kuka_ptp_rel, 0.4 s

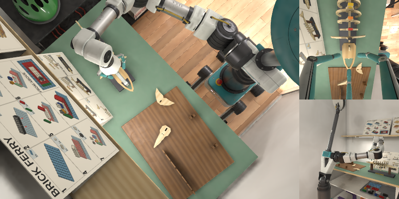R joints 132 70 -90 86 -73 113 55, 547 -383 177, -6 16 -98, -83 54 14, 64, tips 0 -39 199, 33 19 199, -33 19 199. Torso joints 130. Base. Camera 624 -103 1468, -8 -9 -99, -73 68 0

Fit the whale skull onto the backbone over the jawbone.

PTP_REL {A1 1.97, A2 -2.22, A3 2.91, A4 22.58, A5 -7.58, A6 -13.11, A7 18.39}
GRIP(65.4)
SET_index({index_x 1.1, index_y 1.0, index_z 0.5})
SET_middle({middle_x -1.2, middle_y 0.8, middle_z 0.5})
